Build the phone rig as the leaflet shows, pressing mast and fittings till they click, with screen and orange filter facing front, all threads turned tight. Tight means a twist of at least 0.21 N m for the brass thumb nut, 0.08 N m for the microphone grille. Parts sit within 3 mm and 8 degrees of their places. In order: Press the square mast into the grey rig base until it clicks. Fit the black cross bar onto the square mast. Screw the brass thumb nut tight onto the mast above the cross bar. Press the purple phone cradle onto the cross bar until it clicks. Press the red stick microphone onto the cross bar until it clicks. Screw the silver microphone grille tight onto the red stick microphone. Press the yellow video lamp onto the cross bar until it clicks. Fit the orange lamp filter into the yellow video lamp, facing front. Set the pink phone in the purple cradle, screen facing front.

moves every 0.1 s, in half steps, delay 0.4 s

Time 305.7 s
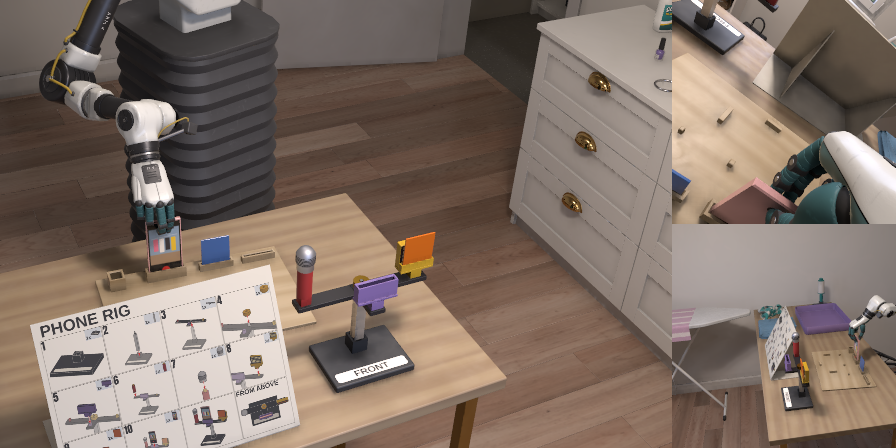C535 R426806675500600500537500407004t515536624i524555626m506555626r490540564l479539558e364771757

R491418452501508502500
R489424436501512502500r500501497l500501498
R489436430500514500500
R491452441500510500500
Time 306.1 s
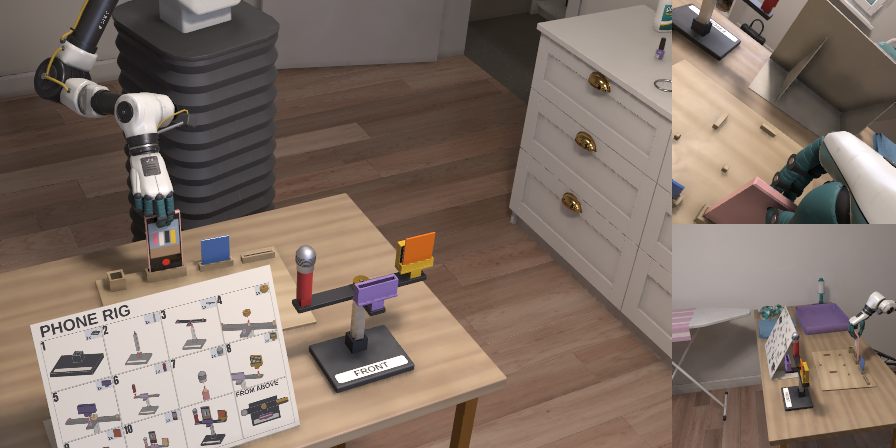C535 R426800674501600500537500407004t515536625i524555625m507555626r491540561l479540555e362769754

R494466462500506500500r499501499l500501498
R497482482500504500500
R499490496498502501500
Rr500501499
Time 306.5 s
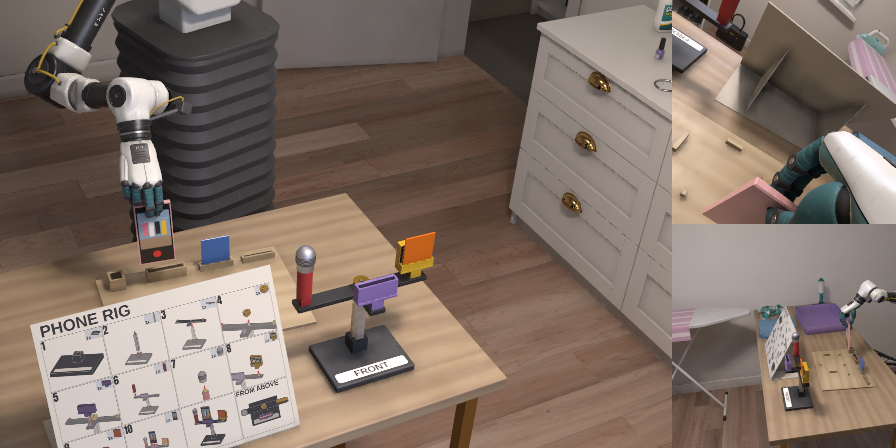C535 R423786660500600500528500404004t515536625i524555625m507554626r491541558l479541553e361760741

hold
hold
hold
B501500503
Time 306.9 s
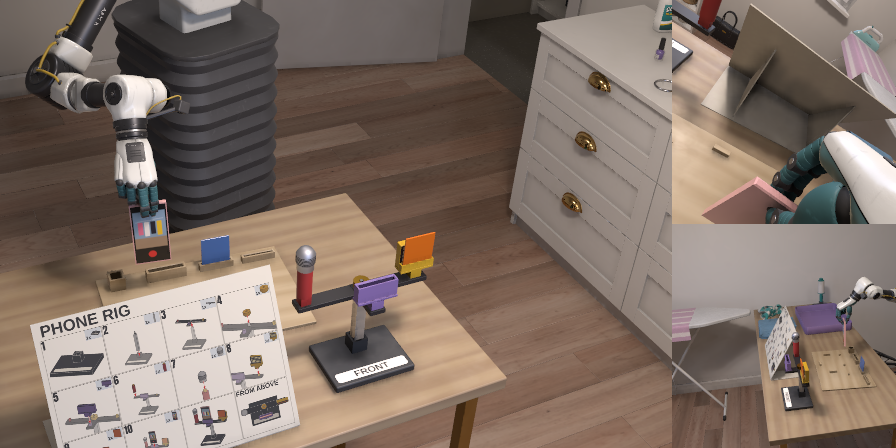C535 R422783656500600500526500404003t515536625i524555625m507554626r490542557l478542551e363759736

B503500513
B505500528
B507500542
R506498498 B510501553
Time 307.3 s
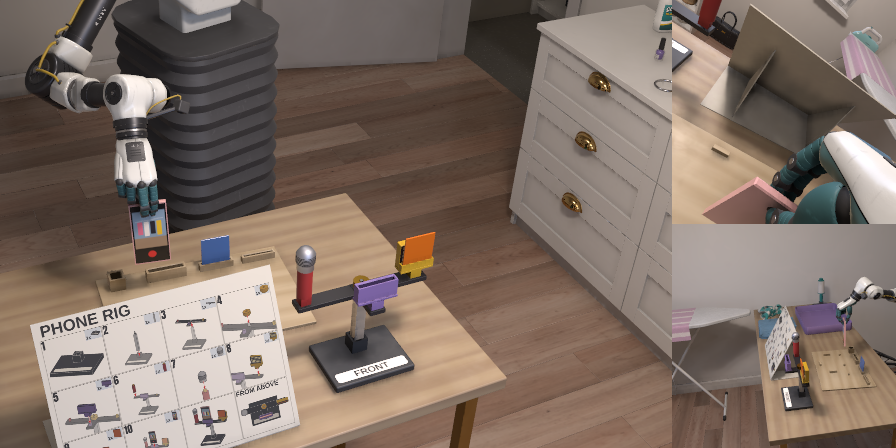C535 R422783656500600500526500404003t515536625i524555625m507554626r490542556l478542551e363759737

B512501563
B514501571
B514501573
B514501573
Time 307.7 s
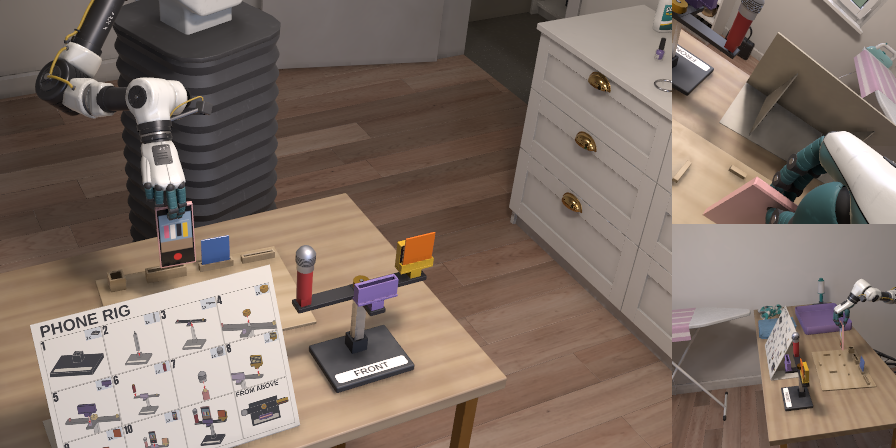C535 R438783654500600500535500406003t515536625i524555625m507554626r490542556l478542551e370758730

B513501570
B512501565
B510501557
B508501545
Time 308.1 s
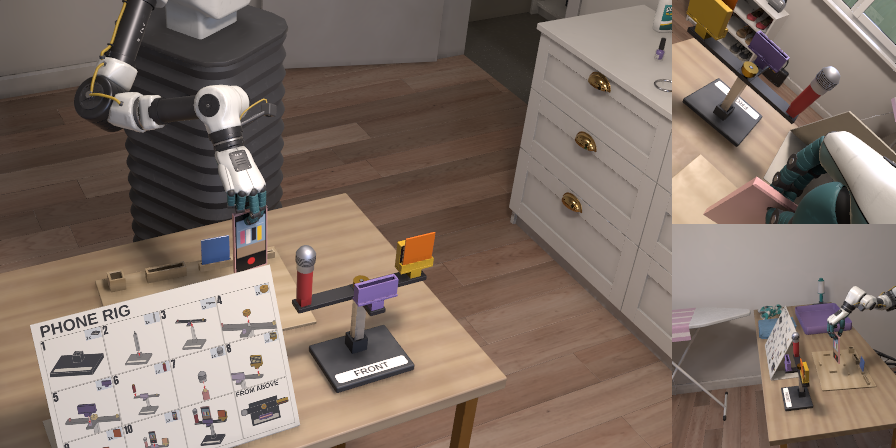C535 R477783655500600500554500416003t515536625i524555625m507554626r490542556l478542551e393759716

B506500531
B503500516
hold
hold
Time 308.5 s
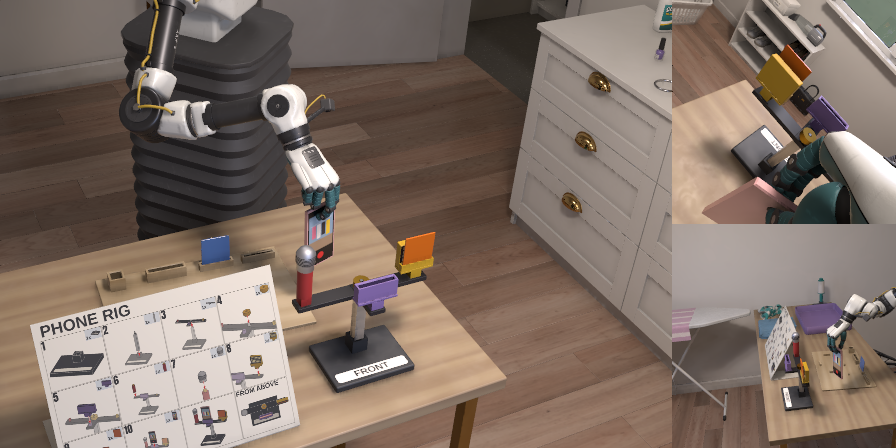C535 R509783662500600500569500427003t515536625i524555625m507554626r490542556l478542551e417759706

hold
hold
hold
R507482485500502500500
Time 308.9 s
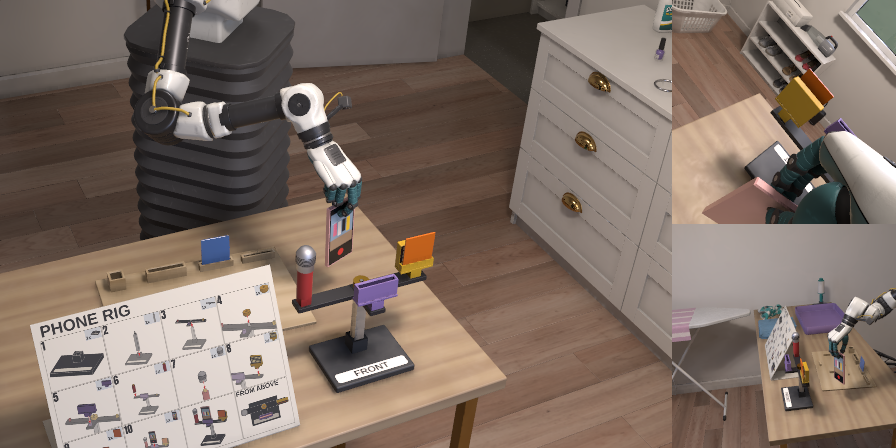C535 R516783665500600500572500430003t515536625i524555625m507554626r490542556l478542551e424758704

R513466465500506500500
R518448446498510501500t502515495i498494498m498490495r500501499
R522440434498512501500
R524432427498514501500
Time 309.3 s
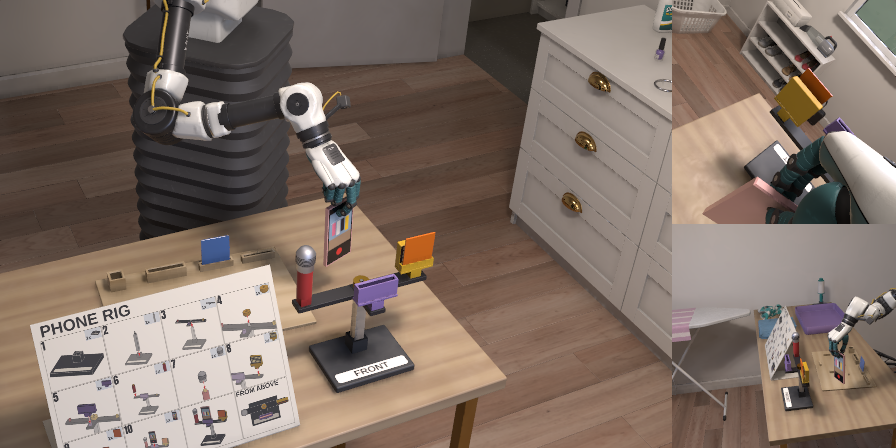C535 R516783665500600500572500430003t515536625i524555625m507554626r490542556l478542551e424759704

R525430424496514501500m500492496
R527428424496514501500
R525430424496514501500
R523430425496514500500
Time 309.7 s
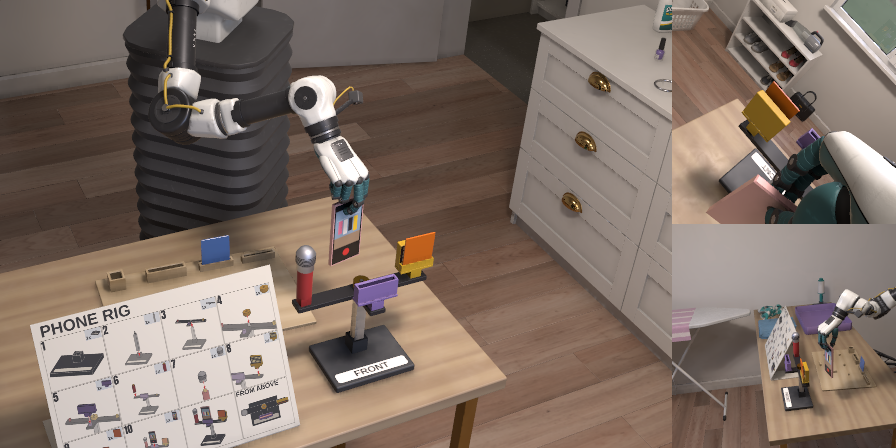C535 R520772652500600500566500425004t516536625i524556626m506554626r490543556l478542551e433755701

R522430423496514500500
R522428423496516500500
R525432424496516501500
R522458434496512501500
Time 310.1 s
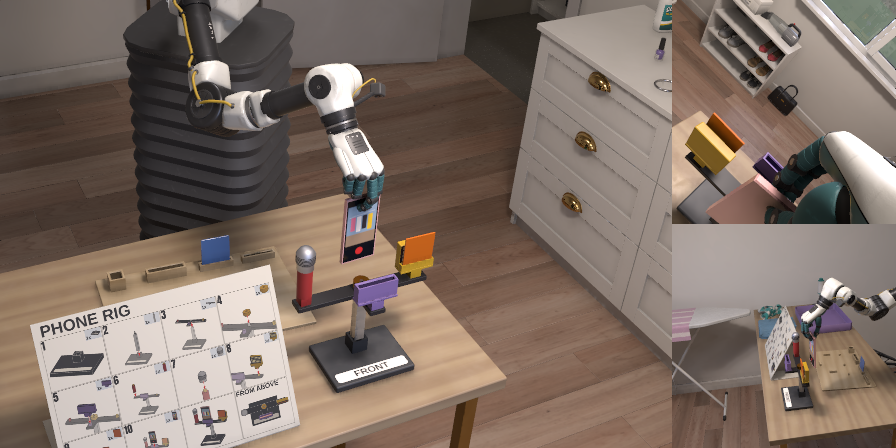C535 R525759635499600499558500419004t516536625i524556626m507554626r490543556l478542551e452749699

R519484442496510500500
R511508460496508500500
R504522482t500515494
R499524498
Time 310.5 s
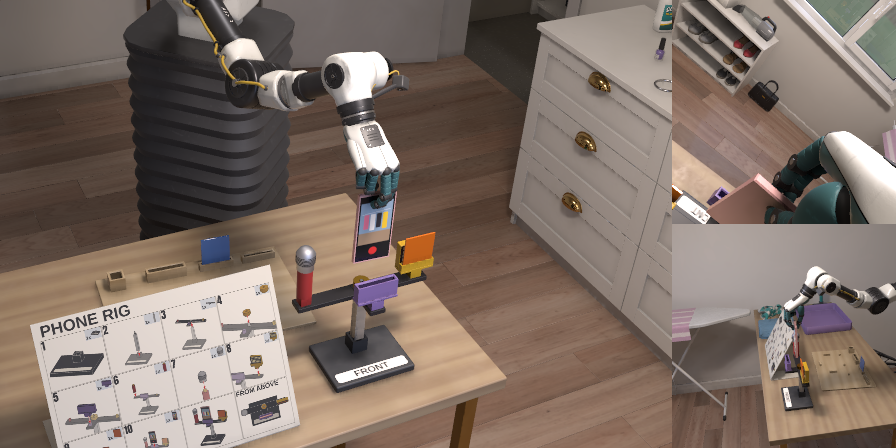C535 R531746618498600498549499413004t516536625i524556626m507554626r490543556l478542551e472733698

hold
hold
hold
hold
